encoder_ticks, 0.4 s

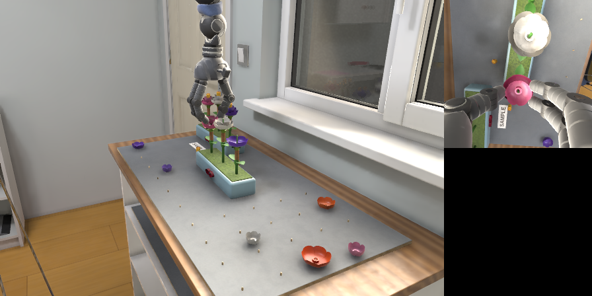R joints 105 18 -115 102 -67 11 -9, 729 0 186, -3 1 -100, -100 -4 3, 38, tips 0 -32 177, 15 29 178, -15 29 178. Torso joints 796. Base. Camera 262 -943 469, 44 83 -35, 88 -47 0
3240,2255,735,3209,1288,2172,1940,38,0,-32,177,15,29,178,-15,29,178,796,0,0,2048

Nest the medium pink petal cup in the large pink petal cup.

3240,2255,736,3209,1288,2172,1940,46,0,-36,177,15,34,178,-15,35,178,796,0,0,2048
